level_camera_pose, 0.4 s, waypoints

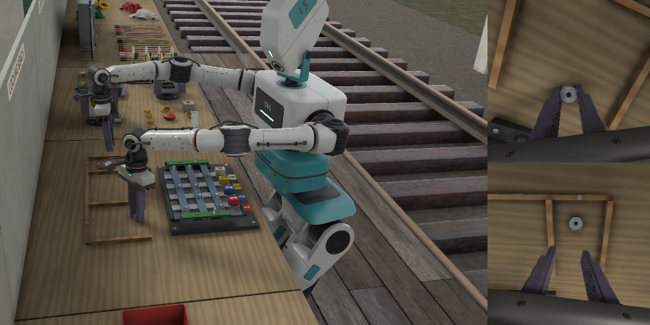R -418 860 1809, 12 99 1, -11 1 99, 42. L -267 939 1476, 0 100 0, -69 0 72, 25. Base. Camera 953, 3 44 90, 100 -7 0
R396715702512599501489501599042 L433735619500600500431500572025 B500500500

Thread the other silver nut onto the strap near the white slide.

R386723703499600500493500600042 L433735619500600500431500572000
